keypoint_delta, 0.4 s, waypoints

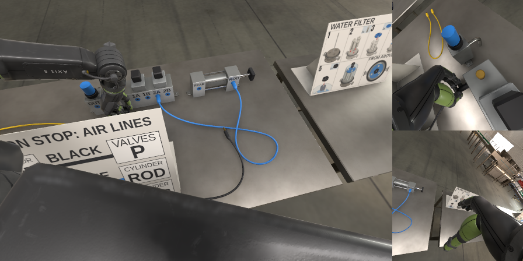R 394 79 203, 0 100 0, 21 0 98, 96, tips 15 -12 123, 21 106 124, 4 106 125, -13 107 122, -28 104 102. L -250 512 364, 30 94 17, 92 -33 21, 2, tips 13 -38 123, 23 -59 126, 5 -52 124, -10 -41 58, -22 -40 53. Base. Head 12 62. Camera 565, 0 88 47, 100 0 0

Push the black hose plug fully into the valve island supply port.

R500500499t500500500 L499497514496501503505498505t509457474i495528487m499520487r500500498l500498498 B500500500 E499499
